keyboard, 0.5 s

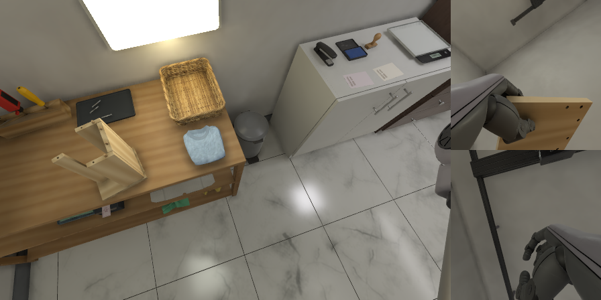R 412 -203 147, 34 -38 86, -22 -92 -32, 8, tips 15 30 108, 22 62 110, 5 43 74, -11 40 66, -27 38 59. L -788 447 180, -25 0 97, 0 100 0, 8, tips 15 -36 124, 22 -60 125, 5 -59 125, -12 -58 121, -30 -58 109. Base. Head 0 66. Camera 1570, 0 91 41, 100 0 0

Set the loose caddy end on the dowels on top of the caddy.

R> x1 L> x8 middle 0 0 -1 little -1 -1 0 B -81 -39 -9.3
